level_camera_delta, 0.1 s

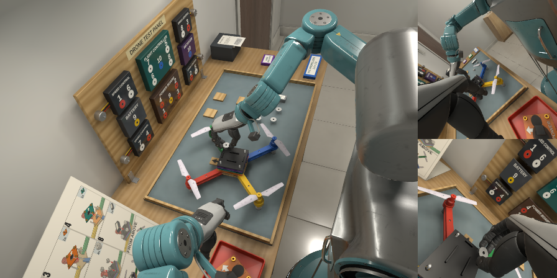R -22 678 566, 0 100 0, -94 0 35, 14, tips 14 32 123, 24 61 125, 7 61 124. L -55 595 238, 0 100 0, -40 0 -92, 96, tips 15 12 123, 21 -104 125, 4 -106 125. Base. Camera 778, -8 75 66, 99 11 0

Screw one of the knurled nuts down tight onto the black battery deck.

R498499499500557500486t502509497i499495498m500495498 L500500500t500500500i500499500m500501500 B500500500
